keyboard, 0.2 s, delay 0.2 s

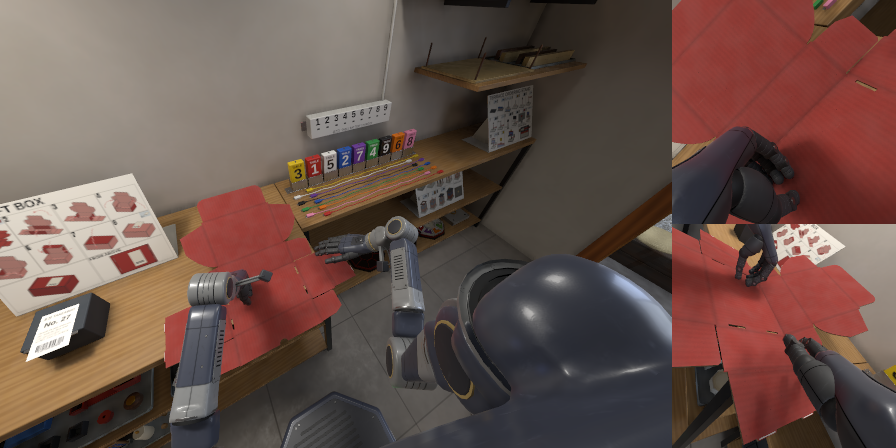R 30 632 425, -16 99 4, -95 -17 25, 29, tips 55 104 74, 27 143 97, 4 153 102, -17 145 98, -39 121 88. L -264 636 309, 4 99 -11, 32 -12 -94, 13, tips 15 -32 124, 21 -59 125, 4 -61 125, -12 -63 121, -27 -64 109. Base. Head -28 46. Camera 1475, 0 72 69, 100 0 0

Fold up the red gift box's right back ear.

R> a17 f15 w40 q4 j1 x1 L> z11
